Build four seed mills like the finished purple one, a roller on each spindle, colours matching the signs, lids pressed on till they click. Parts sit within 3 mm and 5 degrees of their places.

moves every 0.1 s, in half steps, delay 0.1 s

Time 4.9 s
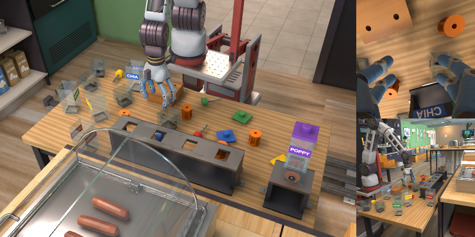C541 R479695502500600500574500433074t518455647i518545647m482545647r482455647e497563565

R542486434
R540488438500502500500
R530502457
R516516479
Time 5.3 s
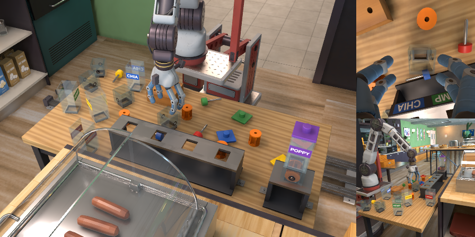C541 R487693490500600500574500432074t518455647i518545647m482545647r482455647e500565559

R503514494
hold
R500500500
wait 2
R500516500t500501500i500498500m500498500r500502500
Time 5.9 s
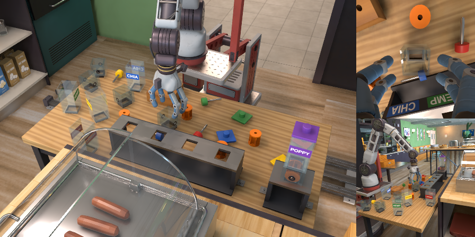C541 R488695488500600500574500432074t518455647i518545647m482545647r482455647e500567556

R500534500t500507499i500489499m500489499r500511499
R500542500t500503500i500497500m500497500r500503500
R501536501t500506499i500492499m500492499r500508499
R500528500t500518497i500477495m500477495r500523495
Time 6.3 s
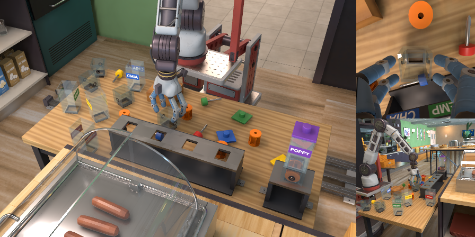C541 R488701488500600500574500432064t518459647i518539647m482539647r482461647e499568553

R500516500t500503500i500497500m500497500r500503500
R500508500t500501500i500497500m500497500r500503500
Rt500514498i500479496m500479496r500522496
Rt500528492i500461486m500461486r500540486
